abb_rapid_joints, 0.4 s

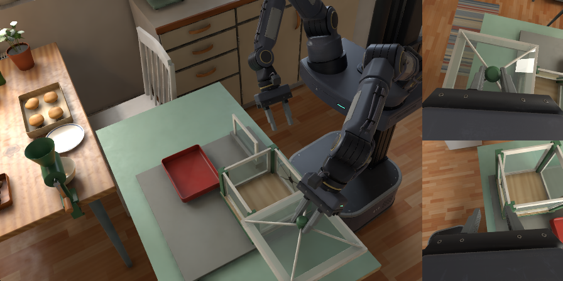R joints -25 42 -2 91 33 35 97, 511 101 210, 14 66 -74, 98 -19 1, 49. L joints 3 51 -41 42 35 52 144, 734 439 259, 60 1 -80, 1 -100 0, 29. Torso joints 487. Camera 1130 807 1131, -31 -62 -72, -83 54 -11
T_ROB_R: MoveAbsJ [-24.6,41.8,-2.3,91.3,32.8,34.9,97.1], vmax, fine, tool0;
T_ROB_R: g_MoveTo 49.1;
T_ROB_L: MoveAbsJ [2.9,51.5,-41.2,42.0,34.6,52.2,143.6], vmax, fine, tool0;
T_ROB_L: g_MoveTo 28.9;
Set_torso [487.3];

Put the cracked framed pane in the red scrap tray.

T_ROB_R: MoveAbsJ [-32.0,58.4,-7.6,66.2,27.3,46.2,107.4], vmax, fine, tool0;
T_ROB_R: g_MoveTo 46.1;
T_ROB_L: MoveAbsJ [3.3,51.7,-41.2,41.4,34.7,52.4,143.7], vmax, fine, tool0;
T_ROB_L: g_MoveTo 0.3;
